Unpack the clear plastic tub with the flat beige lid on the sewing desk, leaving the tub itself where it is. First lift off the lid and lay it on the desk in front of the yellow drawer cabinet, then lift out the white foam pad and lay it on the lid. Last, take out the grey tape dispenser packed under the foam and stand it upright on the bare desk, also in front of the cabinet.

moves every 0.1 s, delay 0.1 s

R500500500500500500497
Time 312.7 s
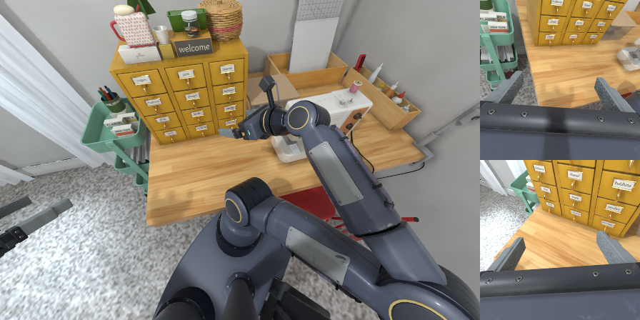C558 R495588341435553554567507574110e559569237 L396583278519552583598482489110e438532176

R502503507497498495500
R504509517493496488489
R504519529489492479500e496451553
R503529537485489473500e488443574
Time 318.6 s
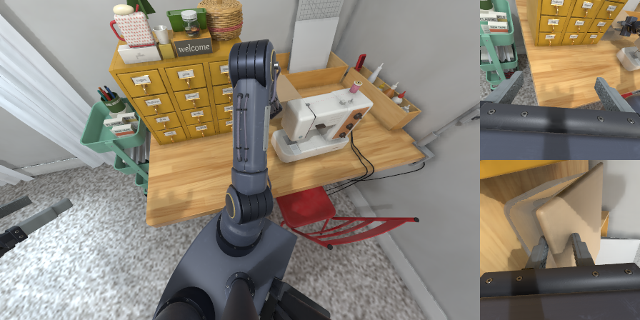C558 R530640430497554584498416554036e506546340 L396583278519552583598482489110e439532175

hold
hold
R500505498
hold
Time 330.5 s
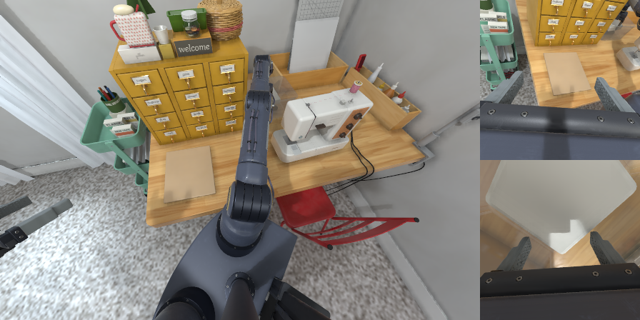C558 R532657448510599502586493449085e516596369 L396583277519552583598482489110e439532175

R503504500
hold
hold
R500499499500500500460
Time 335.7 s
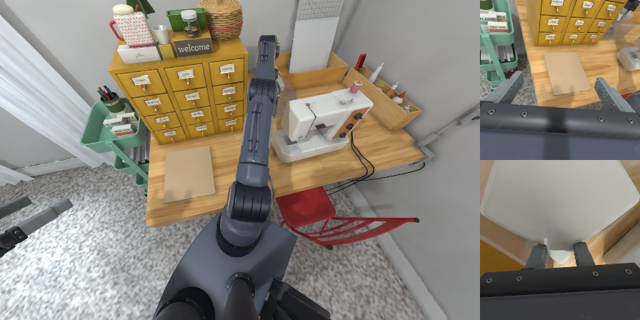C558 R533634445509599509586497448036e517576362 L396583277519552583598482489110e439532175

R504473469506501496500
R504468462508502495500
R503465456509502495500
R500464453509502494500
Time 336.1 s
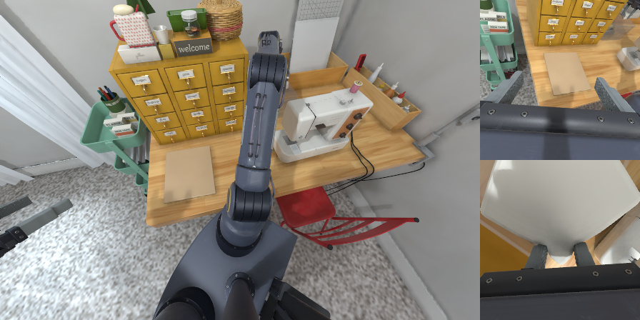C558 R535623433515597518584497446036e516553346 L396583277519552583598482489110e439532175

R497468453508502494500
R493468452508503494500
R490472453507502495500
R487475452506502495500
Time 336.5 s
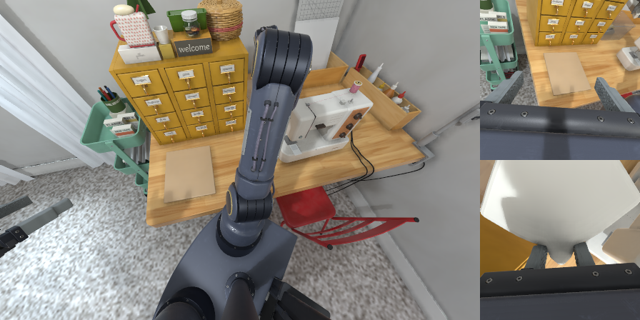C558 R534609414523593530582497443036e518535321 L396583278519552583598482489110e439532175

R484481451506502496500
R480490451506501497500
R475502455504500498500
R470512458503500499500
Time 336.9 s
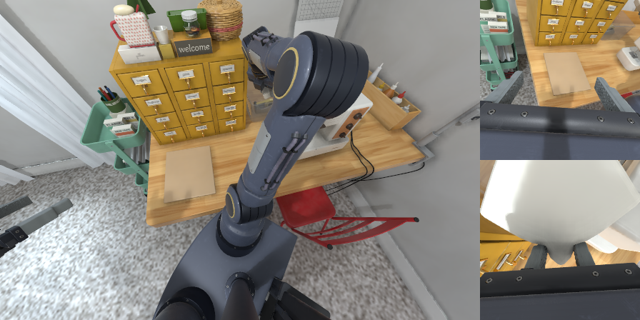C558 R527601395529588539581499442036e525530298 L396583278519552583598482489110e439532175

R465520463502500500500
R461525466502499501500
R460527470501498502500
R459529472500498503500
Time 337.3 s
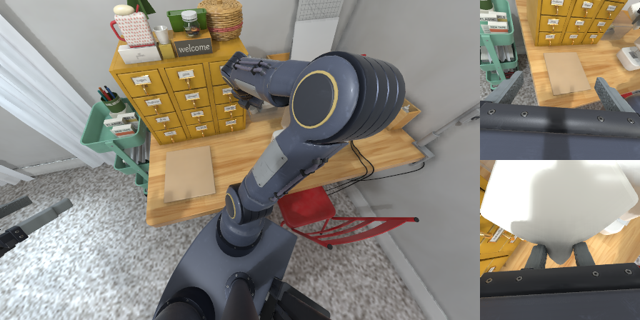C558 R511610378529585543582501443036e529530290 L396583278519552583598482489110e439532175

R458529474499498504500
R457530476498498504500
R457530477498498504500
R456530477497498504500
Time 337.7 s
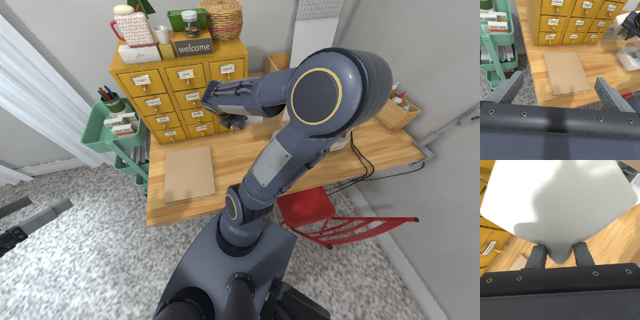C558 R493622368524587543583505445036e527530298 L396583278519552583598482489110e439532175

R455530476496498505500
R456530476495498505500
R456530476494498506500
R456530476493498506500
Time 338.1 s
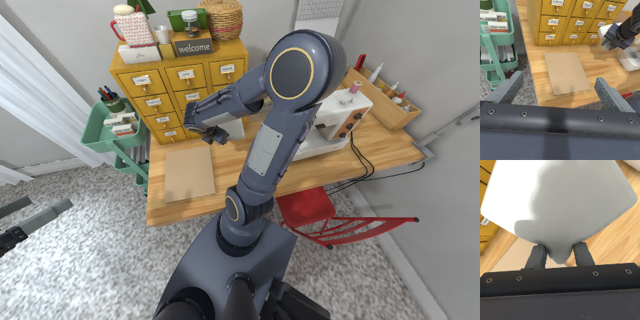C558 R477634359518590540584507447036e521532310 L396583278519552583598482489110e439532175

R456530476492498506500
R455530475491498506500e469516539
R455529475490498507500
R455530474489498507500
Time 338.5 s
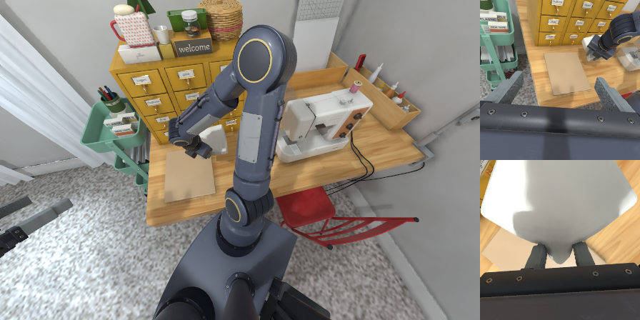C558 R458646350510595530585508448036e509537326 L396583278519552583598482489110e439532175

R457529475489498507500
R456530475489498507500
R460528477490498506500
R467526481491498505500
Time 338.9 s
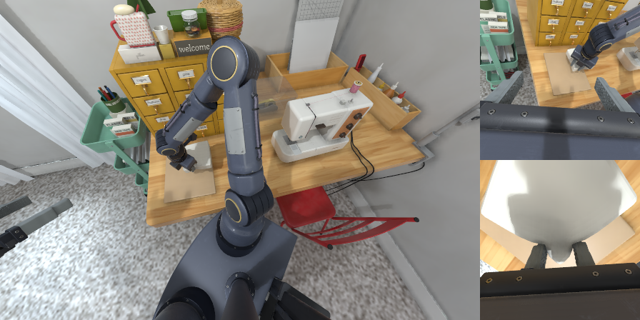C558 R439659339500599515586508449036e494546339 L396583278519552583598482489110e439532175

R477524486493499504500
R488521492
R495515497499500502500
R499509499
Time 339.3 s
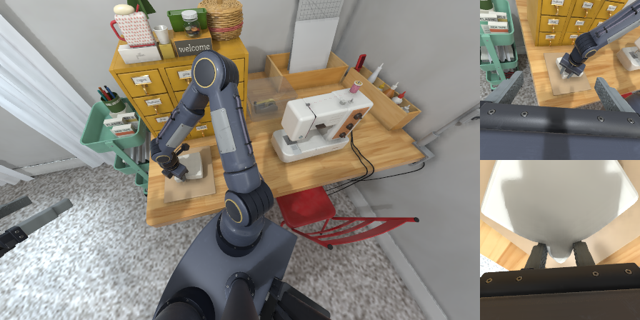C558 R429670333495600505586507450036e484554345 L397583277519552583598482489110e439532175

R501505500500500501540
R501502500500500500540
R501500500500500500540
R501499500500500500540
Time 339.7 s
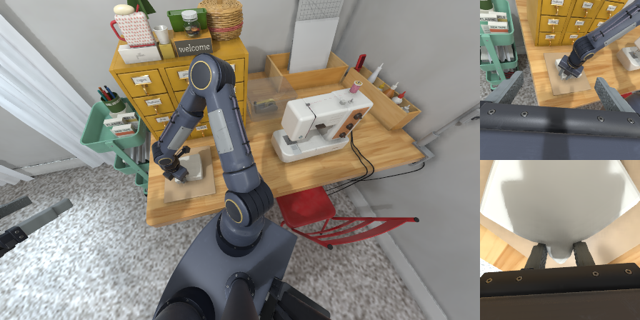C558 R428672333494600505586508450036e482556346 L397583277519552583598482489110e439532175

R501499500500500500540
R501499500500500500525
hold
hold
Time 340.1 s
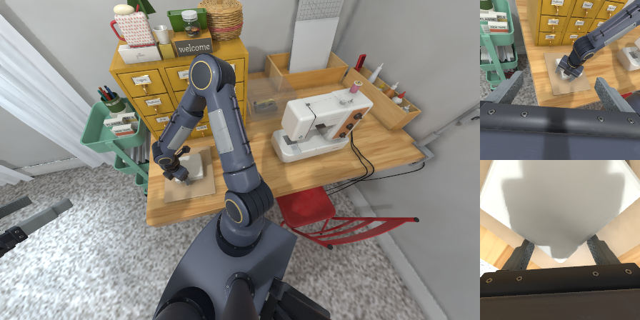C558 R429672333494600504586508450085e483556346 L397583278519552583598482489110e439532175

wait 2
R500494498
R500488497
R501477497502500500500
R505470500505501499500
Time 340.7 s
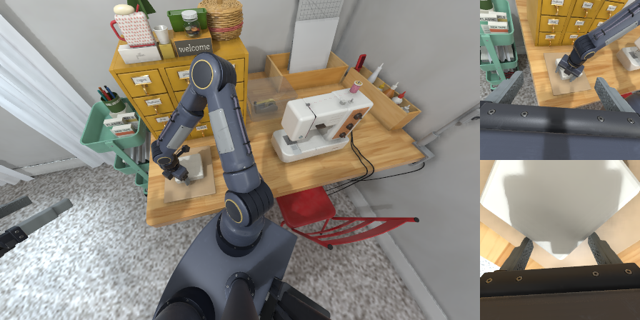C558 R428669333494600505586508450085e485553344 L397583278519552583598482489110e439532175

R516467510512503497500
R527468521518504495500
R539472534524506493500
R547476542527507492500e517484482
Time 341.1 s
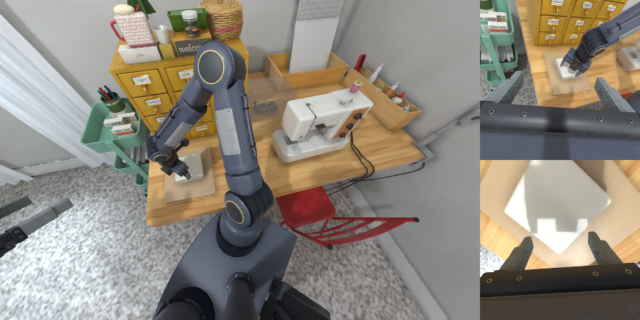C558 R436656338499597523584513448085e492543334 L397583278519552583598482489110e439532175

R552478547528508492500e517488487
R551479546525508493503
R553480547522508494500
R552481545518508495500
